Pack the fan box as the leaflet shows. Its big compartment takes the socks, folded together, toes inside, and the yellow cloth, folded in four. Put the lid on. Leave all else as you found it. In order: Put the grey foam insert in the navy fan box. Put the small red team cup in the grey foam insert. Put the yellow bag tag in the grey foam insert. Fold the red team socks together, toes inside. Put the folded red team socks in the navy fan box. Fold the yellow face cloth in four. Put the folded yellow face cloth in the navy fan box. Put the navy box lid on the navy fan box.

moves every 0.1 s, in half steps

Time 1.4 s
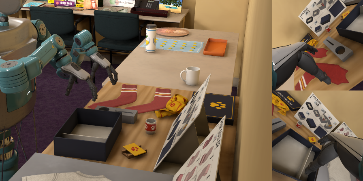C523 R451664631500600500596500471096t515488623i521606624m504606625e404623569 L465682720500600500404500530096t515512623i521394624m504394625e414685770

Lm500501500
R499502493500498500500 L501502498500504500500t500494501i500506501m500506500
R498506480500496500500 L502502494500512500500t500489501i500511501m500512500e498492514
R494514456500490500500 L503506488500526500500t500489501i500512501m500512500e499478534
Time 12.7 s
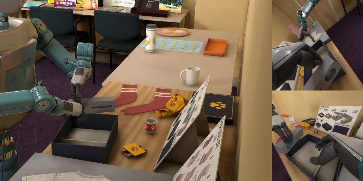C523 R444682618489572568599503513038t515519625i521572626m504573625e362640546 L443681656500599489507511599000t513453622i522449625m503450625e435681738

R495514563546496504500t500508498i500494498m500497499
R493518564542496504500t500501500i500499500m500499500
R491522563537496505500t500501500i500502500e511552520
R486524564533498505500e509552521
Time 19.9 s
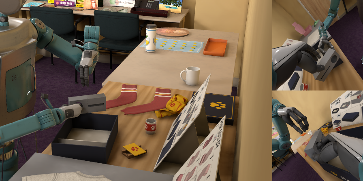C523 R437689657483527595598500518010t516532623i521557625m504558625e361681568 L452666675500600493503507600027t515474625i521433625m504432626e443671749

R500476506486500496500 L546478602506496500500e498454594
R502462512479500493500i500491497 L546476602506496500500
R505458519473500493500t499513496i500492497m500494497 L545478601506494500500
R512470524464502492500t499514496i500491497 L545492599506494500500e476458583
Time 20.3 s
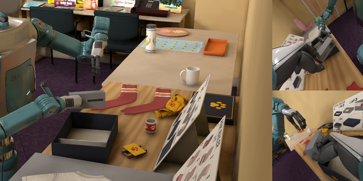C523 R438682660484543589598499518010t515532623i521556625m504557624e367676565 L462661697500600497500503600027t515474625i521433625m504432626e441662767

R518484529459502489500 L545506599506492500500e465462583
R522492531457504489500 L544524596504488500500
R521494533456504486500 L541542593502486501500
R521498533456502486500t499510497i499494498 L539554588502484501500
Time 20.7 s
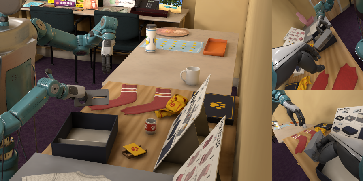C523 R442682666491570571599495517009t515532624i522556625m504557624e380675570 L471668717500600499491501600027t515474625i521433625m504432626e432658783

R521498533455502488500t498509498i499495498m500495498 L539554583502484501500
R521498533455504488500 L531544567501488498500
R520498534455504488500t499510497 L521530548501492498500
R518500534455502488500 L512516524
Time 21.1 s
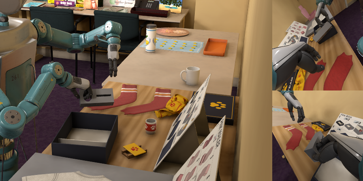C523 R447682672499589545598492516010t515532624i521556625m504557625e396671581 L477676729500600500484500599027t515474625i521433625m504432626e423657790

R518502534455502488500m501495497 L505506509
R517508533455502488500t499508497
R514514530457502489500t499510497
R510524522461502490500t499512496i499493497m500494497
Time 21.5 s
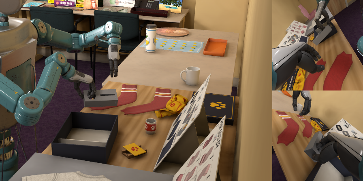C523 R451685677507599515598490518010t515532624i521556625m504557624e409665595 L477676730500600500484500599027t515474625i521433625m504432626e423657790

R506534516465502490500t499509498i500495498m500495498
R504540512465502490500e521486543
R503544514465502490500e518486544
R504542512467502491500
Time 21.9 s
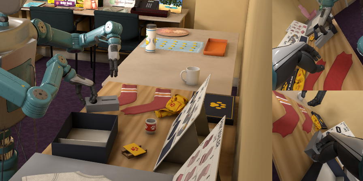C523 R452693679515598490597488519010t514531624i522556625m504557624e413662605 L477676730500600500484500599027t515474625i521433625m504432626e423657790

R504540512469502491500
R502532510474500494500
R501522507483500495500
R499512502491500496500
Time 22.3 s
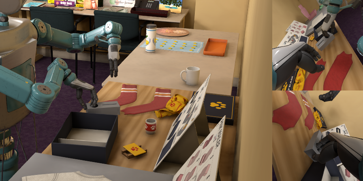C523 R453699680519595474597487521010t514531624i522556625m504557624e415661613 L477676730500600500484500599027t515474625i521433625m504432626e423657790

R499504502496500498500
R500500500
hold
Rt501509497i499497499
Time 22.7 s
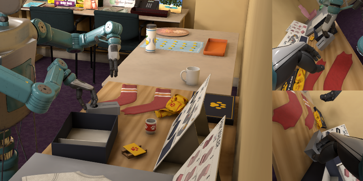C523 R453699680519594473597487521010t514531624i522556625m504557624e415661614 L477676730500600500484500599027t515474625i521433625m504432626e423657790

hold
hold
hold
hold
R500508500
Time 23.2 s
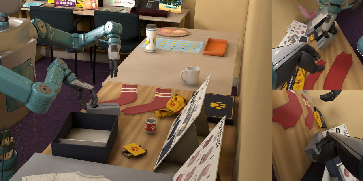C523 R453699680519594473597487521010t515532623i521557625m504557624e415661614 L477676730500600500484500599027t515474625i521433625m504432626e423657790

R501518498503500499500
R499532497504500500500
R499540497506500500500e483530489
R501538498e479538493
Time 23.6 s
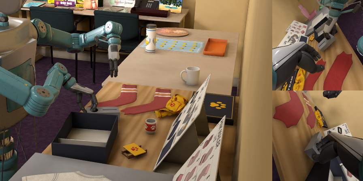C523 R453705679519595476597486520010t515532623i521557625m504557624e413665613 L477676730500600500484500599027t515474625i521433625m504432626e423657790

R501532498503500499500e482530497
R500522500
R500514500t500509497i500494498m500493496
hold
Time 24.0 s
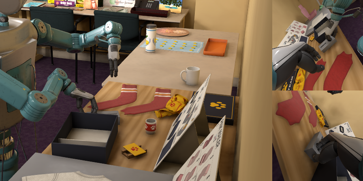C523 R453710679519595477597485520010t515532623i521557625m504557624e410669612 L477676730500600500484500599027t515474625i521433625m504432626e423657790

hold
hold
Rt500505499i500497499m500497499
Rt500500501i500501500m500500501
Rt500499500m500501500
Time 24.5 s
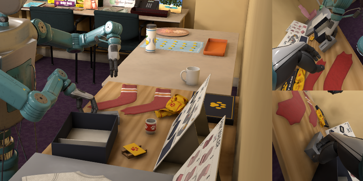C523 R453710679519595477597485520011t515531624i521557625m504557625e410669612 L477676730500600500484500599027t515474625i521433625m504432626e423657790

Rt500499500i500502500m500502500
Rt500498499i500502500m500502499
Rt500497500i500503500m500503500
Rt500492500i500511500m500510500
Rt500494501m500510501
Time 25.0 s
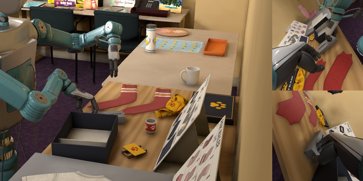C523 R453710679519595477597485520021t515526624i521562625m504562624e410669612 L477676730500600500484500599027t515474625i521433625m504432626e423657790

hold
Rt500500501
Ri500501500
hold
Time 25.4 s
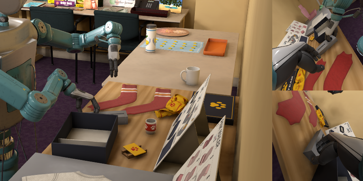C523 R453710679519595477597485520031t515523625i521569625m504569625e410669612 L477676730500600500484500599027t515474625i521433625m504432626e423657790

hold
Rm501501500
hold
hold
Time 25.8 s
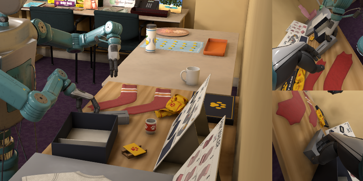C523 R453710679519595477597485520031t515523625i521570625m504570625e410669612 L477676730500600500484500599027t515474625i521433625m504432626e423657790

hold
R500498500
R500488500
R500474500
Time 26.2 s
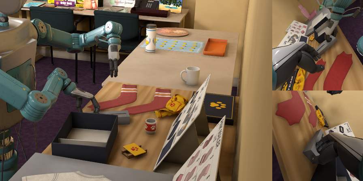C523 R453708679519595477597485520031t515523625i521570625m505570625e410669612 L477676730500600500484500599027t515474625i521433625m504432626e423657790

R495454496503500503500
R492432488507502505500
R487414479510504508500e519460475
R482406471512506512500e525446467
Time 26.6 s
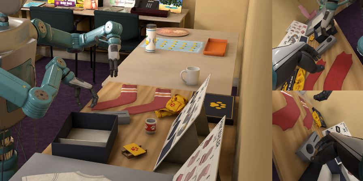C523 R451694676515597482598488518031t515523625i521570625m505570625e413664609 L477676730500600500484500599027t515474625i521433625m504432626e423657790

R481416473513506510500e517458470
R487440479511504509500e511472479
R494466489e508478486
Re505486493
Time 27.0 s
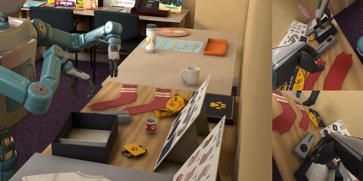C523 R448683673510599488599492515031t515523625i521570625m505570625e416657604 L477676730500600500484500599027t515474625i521433625m504432626e423657790

R498498499
hold
hold
hold
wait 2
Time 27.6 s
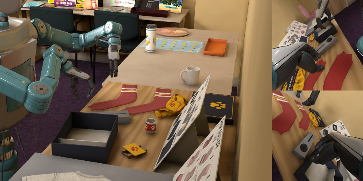C523 R448683673510599488599492515031t515523625i521570625m505570625e416656604 L477676730500600500484500599027t515474625i521433625m504432626e423657790

R502500486502502501500e501488481 L495506487
R501498466e502472458 L488512471
R499496435504502502500e494458426 L477522445
R498494410503502503500e477466404 L471528425
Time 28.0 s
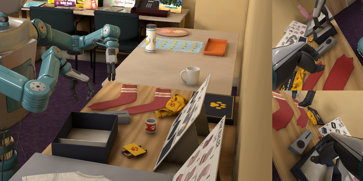C523 R448682664509599489599493514031t515523625i521570625m505570625e416651596 L474679722500600500483500599027t515474625i521433625m504432626e424659789

R498494395505504504500e459482396 L465534412
R498494391505504504500e444492394 L462536408
R499496389505504504500e435492397 L460536408
R499494389503504503500e426490402 L460536408
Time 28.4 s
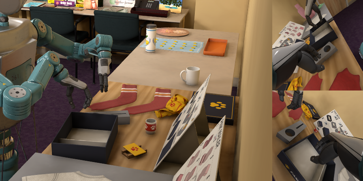C523 R447681641506600493599495511031t515523625i521570625m505570625e405648574 L466687703500600500483500599027t515474625i521433625m504432626e427667781

R499494389503504503500e417496413 L464536409
R499494389505504504500 L467532417
R499496389505504504500 L474524437
R499496389503504503500 L482516460
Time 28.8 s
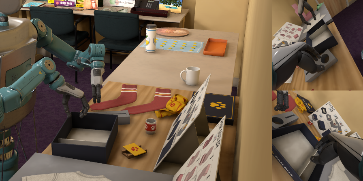C523 R447680618503600496600497508031t515523625i521570625m505570625e386646557 L459693687500600500483500599027t515474625i521433625m504432626e429675770

R498494391503504503500 L491508481
R498494391506504502500
R499494393506504502500
R498494400
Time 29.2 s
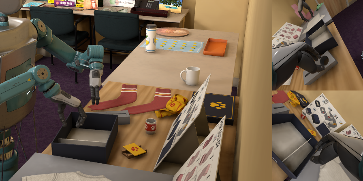C523 R446679595501600499600499505031t515523625i521570625m505570625e368641547 L459693686500600500484500599027t515474625i521433625m504432626e429676768

R499496424501502503500
R500498452501502503500
R500500478
hold
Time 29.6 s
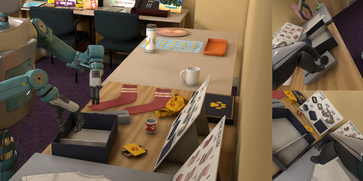C523 R446678586500600500600500505031t515523625i521570625m505570625e361639545 L459693686500600500484500599027t515474625i521433625m504432626e429676768

R501500498
hold
hold
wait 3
L501512498
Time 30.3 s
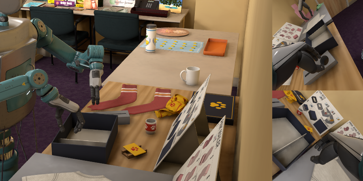C523 R446678586500600500600500505031t515523625i521570625m505570625e361639545 L459694686500600500484500599027t515474625i521433625m504432626e429676768

L500526500
L500544500
L502554501
L500552500
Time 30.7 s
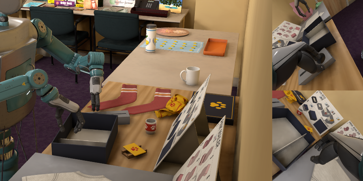C523 R446678586500600500600500505031t515523625i521570625m505570625e361639545 L459703686500600500484500599027t515474625i521433625m504432626e426678769

L500542500
L500530500
L500518500
L500508500500498500500
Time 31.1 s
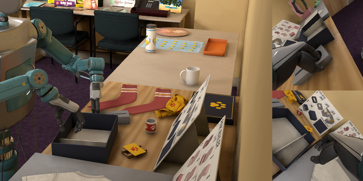C523 R446678586500600500600500505031t515523625i521570625m505570625e361639545 L459708686500600500483500599027t515474625i521433625m504432626e423680769

hold
hold
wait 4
Lt500493500i500505500m500506500
hold
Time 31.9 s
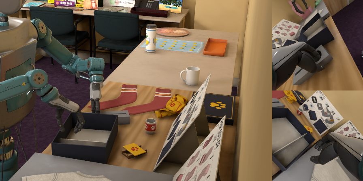C523 R446678586500600500600500505031t515523625i521570625m505570625e361639545 L459709686500600500483500599021t515471625i521435625m504435626e423680770

Lt500493500i500505500m500506500
Lt500494500i500505500m500506500
Lt500494500i500505500m500506500
Lt500494500i500505500m500506500
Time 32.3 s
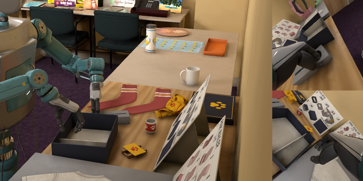C523 R446678586500600500600500505031t515523625i521570625m505570625e361639545 L459709686500600500483500599007t515464625i521441625m504442626e423680770

Li500505500
Lt500499499i500505500m500501499
L500500500t501492498i500502499m500503498
Lt501486496i500505498m501505498
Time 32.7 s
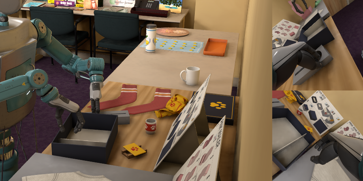C523 R446678586500600500600500505031t515523625i521570625m505570625e361639545 L459708686500600500483500599005t515463625i521443626m504443626e423680770

Lt502481493i499508496m501506497
Li499509496m501507497
Lt501484494m500507497
hold
hold
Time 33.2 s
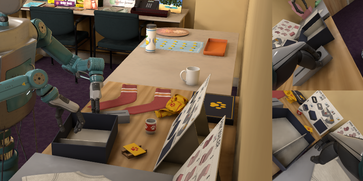C523 R446678586500600500600500505031t515523625i521570625m505570625e361639545 L459708686500600500483500599002t515461624i521443625m504444626e423680770

L500492500
L500482500
L500462500
L500442500
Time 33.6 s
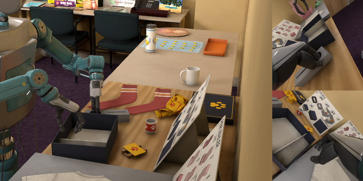C523 R446678586500600500600500505031t515523625i521570625m505570625e361639545 L459705686500600500483500599002t515461624i521444625m504444626e425679769

L500420500e533482488
L500408500e539478484
L500404500
L500410500
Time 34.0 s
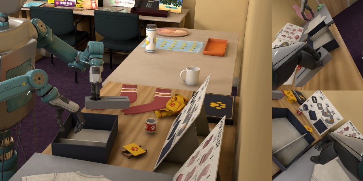C523 R446678586500600500600500505031t515523625i521570625m505570625e361639545 L459686686500600500483500598001t515460624i521444625m504444626e432674767

L500432500
L500456500
L500478500
hold
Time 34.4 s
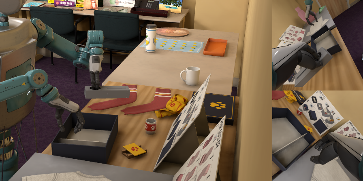C523 R446678586500600500600500505031t515523625i521570625m505570625e361639545 L459676686500600500483500599001t515460624i521444625m504444626e438669764

hold
hold
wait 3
Rt500502499i500499500m500499500 L494502489498504499500
Rt501507499i500498500 L487504473499506497500
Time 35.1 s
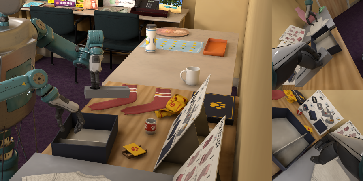C523 R446678586500600500600500505031t515524625i521569625m505570625e361639545 L459676685500600500484500599001t515460624i521444625m504444626e438670764

Rt500503500i500499500m500498500 L479506452497510497500
Rt500502500i500499500m500499500 L469506433495514496500
Rt500508498i500494499m500497499 L465508423493518495500
Rt500501500i500501500m499500500 L462510419494518493500
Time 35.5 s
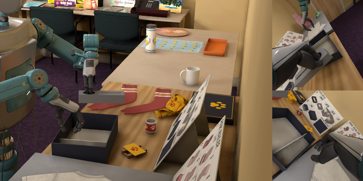C523 R446678586500600500600500505023t515529624i521567625m505568625e361639545 L453678673503600497493503600001t515460624i521444625m504444626e440672754

Rt500506499i500497500m500498500 L462510419494518493500
Rt500496501i500501501m500499501 L464508424495516496500
Rt500501500i500499500 L474506444494512498500
Rt500495501i500501500 L484504465496508498500
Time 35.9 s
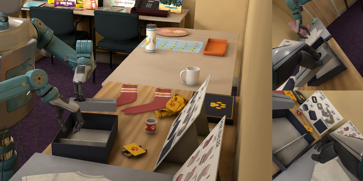C523 R446678586500600500600500505020t515531624i521566625m504567625e361639545 L446679657505600493504507600001t515460624i521444625m504444626e441675742

L492502484
hold
Rt500499500 Lt500486495i500509497
hold
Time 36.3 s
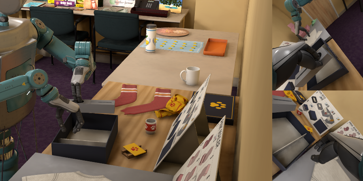C523 R446678586500600500600500505024t515528624i521566625m504566625e361639545 L445680655506600492506507600001t515460624i521444625m504444626e441675740

hold
B501496498
B505485492
B511471484
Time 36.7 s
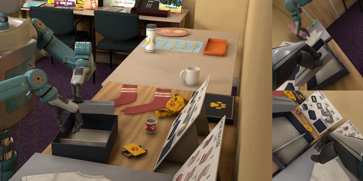C523 R445678583500600499600500504024t515528624i521566625m504566625e360639542 L445680653506600492507508599001t515460624i521444625m504444626e442675737

B515459477
B517451474
B517450474
B515456476
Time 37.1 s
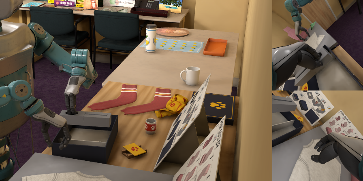C523 R438678554500600500600500496024t515528624i521566625m504566625e350639521 L443680623505600492515507599001t515460624i521444625m504444626e446675708

B512467481
R500498504500500500500 L500500504 B507481489
hold
hold
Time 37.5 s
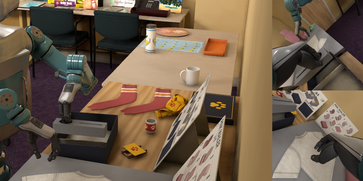C523 R433679540500600500600500492024t515528624i521566625m504566625e344639510 L441680608505600492518507598001t515460624i521444625m504444626e447675694

hold
hold
hold
hold
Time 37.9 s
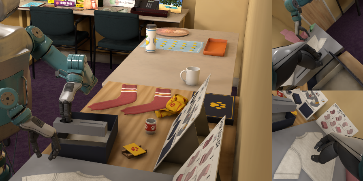C523 R433678541500600500600500492024t515528624i521566625m504566625e344639511 L441680610505600492518507598001t515460624i521444625m504444626e447675695

hold
hold
hold
hold
